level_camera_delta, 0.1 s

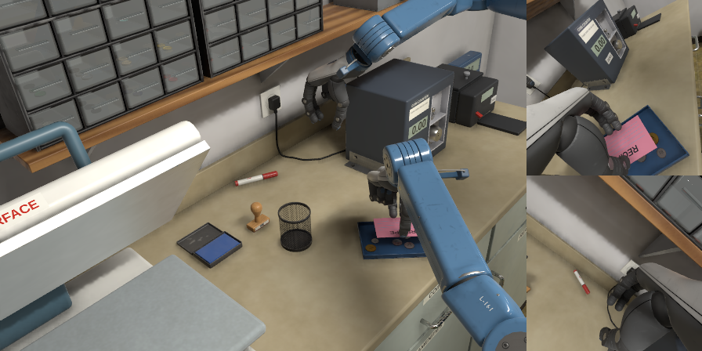R 113 628 1224, -3 100 6, -70 -6 71, 44, tips 21 34 177, 34 99 178, 9 100 178, -14 57 94, -31 56 85. L 266 795 981, 0 100 -1, -5 -1 -100, 51, tips 21 -27 176, 33 -98 178, 9 -101 178, -14 -61 79, -31 -60 72. Camera 861, -5 54 84, 100 9 0

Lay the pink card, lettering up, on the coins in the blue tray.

R500500500500500500501t500499500i500501500m500500500r500500500l500500500 L504501503501500500485t501490499i500503499m500506498r500500500l501500500
